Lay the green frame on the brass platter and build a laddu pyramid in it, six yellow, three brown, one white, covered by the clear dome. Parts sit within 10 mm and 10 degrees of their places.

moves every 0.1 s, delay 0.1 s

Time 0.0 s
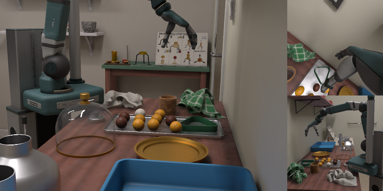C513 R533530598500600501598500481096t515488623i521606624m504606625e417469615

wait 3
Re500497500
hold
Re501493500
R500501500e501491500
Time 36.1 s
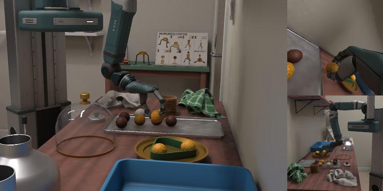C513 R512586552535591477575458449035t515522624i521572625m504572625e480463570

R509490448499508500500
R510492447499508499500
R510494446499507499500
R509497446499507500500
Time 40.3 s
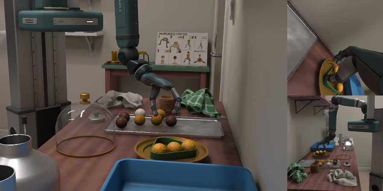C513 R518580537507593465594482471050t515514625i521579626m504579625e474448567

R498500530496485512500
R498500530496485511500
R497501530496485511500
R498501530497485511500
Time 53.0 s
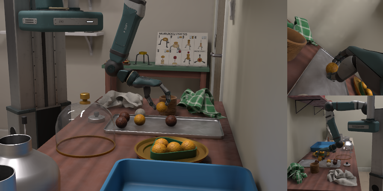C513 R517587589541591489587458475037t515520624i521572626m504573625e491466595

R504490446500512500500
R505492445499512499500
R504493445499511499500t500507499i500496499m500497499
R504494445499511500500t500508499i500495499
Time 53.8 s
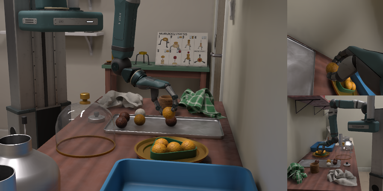C513 R521581545536590476575457449036t515521624i521571625m504572625e479458571

R504500445499509499500
R504502445499508499500
R503504446500508500500
R503507451500506500500
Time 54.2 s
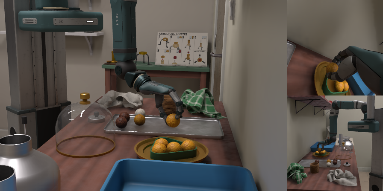C513 R524581523533590472568456441036t515521625i521571625m504572625e473459562

R502510460500505500500
R501514476499503500500
R500514490
R499509498
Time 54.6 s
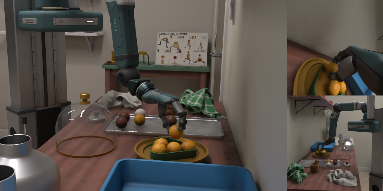C513 R525585509532590470564456437036t515521625i521571625m504572625e470466557

hold
hold
hold
R500506500
R500512500
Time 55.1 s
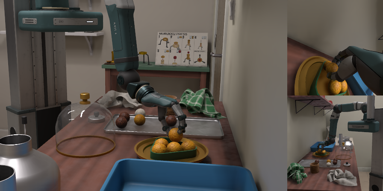C513 R524588509532590469564456437036t515521625i521571625m504572625e470468557

R500515500
R500513500
R499510500
R500506500
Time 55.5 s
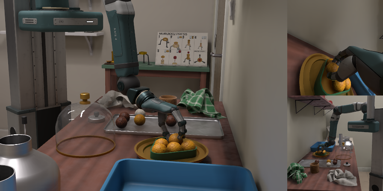C513 R524593508531590469564456437036t515521625i521571625m504572625e470473557

R500503500
hold
hold
hold
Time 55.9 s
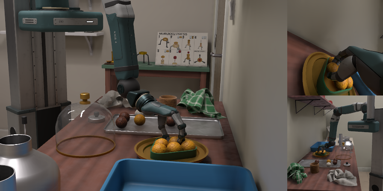C513 R524595508532590469564456437036t515521625i521571625m504572625e470475557

R500501500t501504500i500498500m500498500
Rt500501500i500499500m500499500
R500500500t500498500i500502500m500502500
R500496500t500496500i500504500m500505500
R499488501t500493500i500507500m500507500
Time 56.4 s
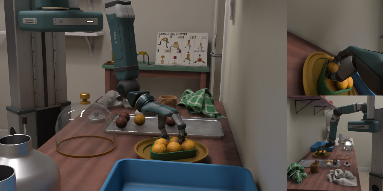C513 R524595509532590469564456437039t515519625i521573625m504573625e470475557

R498480504t500495500
R494475516500498501500
R489475530499496503500
R484481544498493506500t501500500
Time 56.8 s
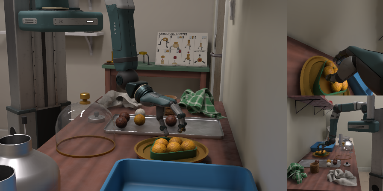C513 R523587513531590469566456438050t515514625i521579625m504580625e470468557

R482487551497490509500
R482492553495487512500
R483495551494486513500
R484497548494486513500
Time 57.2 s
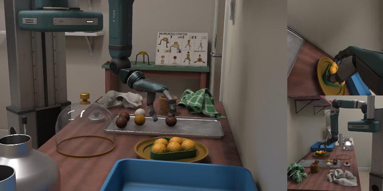C513 R515581532524592468579463452050t515514625i521579625m504580625e473456563

R485499545494486512500
R485501544494485512500
R486502543494485512500
R486503543494484511500
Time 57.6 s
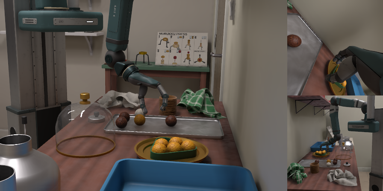C513 R509581548516592465591472470050t515514625i521579625m504580625e477451570

R485504543494484510500
R484506545495484509500
R484508546495484508500
R483511547496484507500
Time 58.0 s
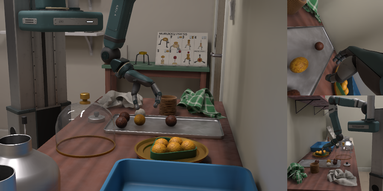C513 R502583568511591459599486496050t515514625i521579625m504580625e482450578

R484513544497485505500
R489515531498490503500
R494515517500495501500
R498509507
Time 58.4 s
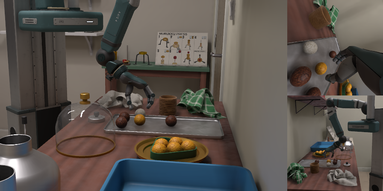C513 R496588583513589457599492514050t515514625i521579625m504580625e487457587

hold
R500500501500500500500
hold
R500501500
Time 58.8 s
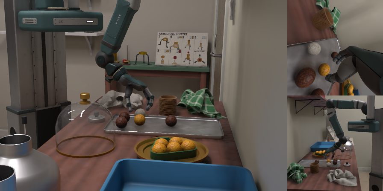C513 R496590584514590458599492515050t515514625i521579625m504580625e488459589

R501507499
R500514500
R500518500
R500518500
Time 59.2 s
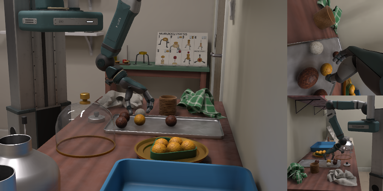C513 R496592584514590458599492515050t515514625i521579625m504580625e489462588

R500513500
R500508500
hold
hold
